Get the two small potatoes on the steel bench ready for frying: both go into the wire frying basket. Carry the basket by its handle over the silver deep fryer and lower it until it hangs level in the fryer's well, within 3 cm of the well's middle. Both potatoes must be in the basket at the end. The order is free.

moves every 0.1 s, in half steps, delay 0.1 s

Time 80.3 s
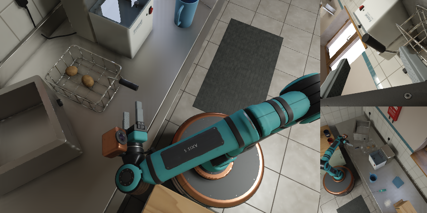C566 R485672323493505600449586492079

R485496585
R486496584
R488496575
R492498565
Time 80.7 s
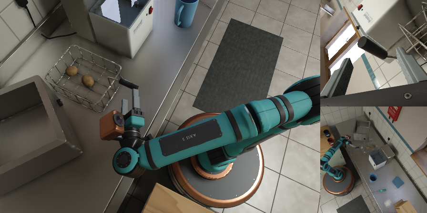C566 R482672335493506600449585491069

R495500555
R497500551
R498500548
R500500542
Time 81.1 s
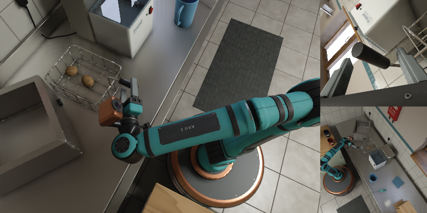C566 R480672345493506600449585491069

R501500532
R501500519
R501498509
hold
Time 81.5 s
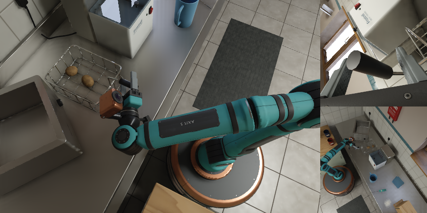C566 R480672351493506600449585491069

R503498500500500500463
R503498500
hold
hold
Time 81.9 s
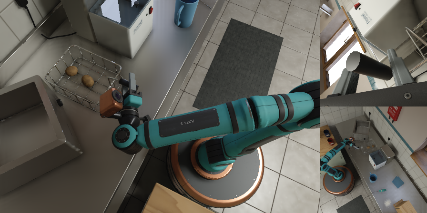C566 R480673352493506600449586491037

hold
R503496500501500502494
hold
hold
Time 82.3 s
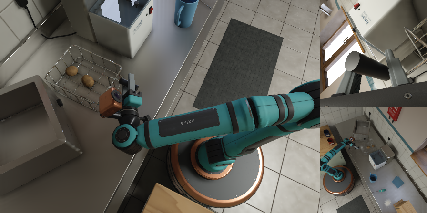C566 R480673352493507599450586490036

hold
hold
R503494498
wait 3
R503488500
R503480500
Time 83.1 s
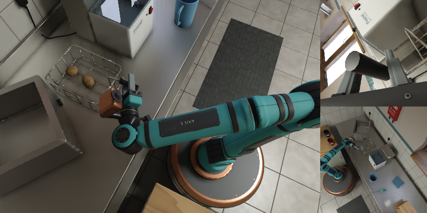C566 R480672352493507599451586490036

R503464500
R503448500
R503432500504500509500
R503424500507500513500
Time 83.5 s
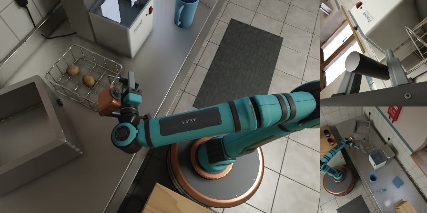C566 R480668352493508599452587490036

R502424499
R502430499
R502444499
R504460499
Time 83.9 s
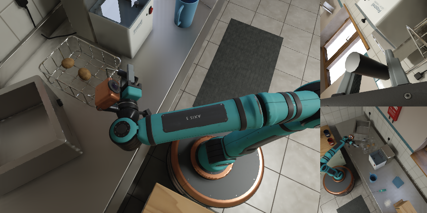C566 R480656352493507600450586490036

R503476500
R503486500
hold
hold
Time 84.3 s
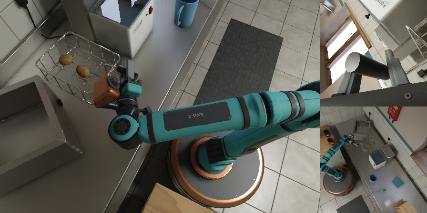C566 R480653352493507600450586491036

hold
R502490499
R502482496506500508500
R501466494507500507500
R501452492509500506500
